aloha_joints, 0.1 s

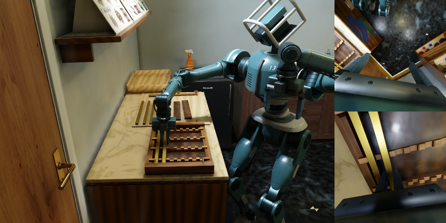R joints 81 27 -85 63 82 -87 -15, 588 -195 45, 0 0 -100, -77 64 0, 15. L joints 121 57 -94 102 -68 108 -132, 410 281 300, -1 0 -100, 0 100 0, 110. Torso joints 379. Base. Camera 1290 758 708, -56 -73 -39, -78 62 -4
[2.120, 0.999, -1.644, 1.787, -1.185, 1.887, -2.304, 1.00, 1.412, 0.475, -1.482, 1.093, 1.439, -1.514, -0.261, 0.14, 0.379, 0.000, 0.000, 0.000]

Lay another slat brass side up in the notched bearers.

[2.120, 0.998, -1.644, 1.787, -1.184, 1.887, -2.303, 1.00, 1.410, 0.479, -1.483, 1.100, 1.438, -1.512, -0.258, 0.27, 0.379, 0.000, 0.000, 0.000]
